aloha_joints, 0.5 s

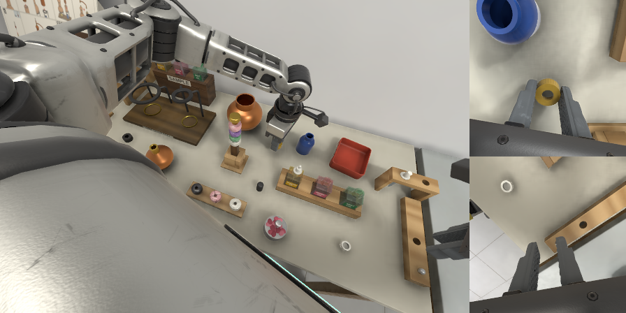R joints 72 58 -79 126 -100 92 -13, 350 -209 143, 0 0 -100, 98 -18 0, 22. L joints 79 34 -104 90 -100 70 -29, 457 150 31, 0 0 -100, -100 -2 0, 28. Torso joints 392. Base. Head 37 57. Camera 96 42 502, 43 33 -84, 60 -80 0
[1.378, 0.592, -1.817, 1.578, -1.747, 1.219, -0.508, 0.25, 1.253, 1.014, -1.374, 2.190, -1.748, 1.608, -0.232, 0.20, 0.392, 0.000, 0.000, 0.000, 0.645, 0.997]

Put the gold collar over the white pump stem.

[1.496, 0.602, -1.739, 1.771, -1.682, 1.376, 0.262, 0.20, 1.255, 1.015, -1.372, 2.191, -1.745, 1.610, -0.232, 0.20, 0.391, 0.000, 0.000, 0.000, 0.644, 0.997]
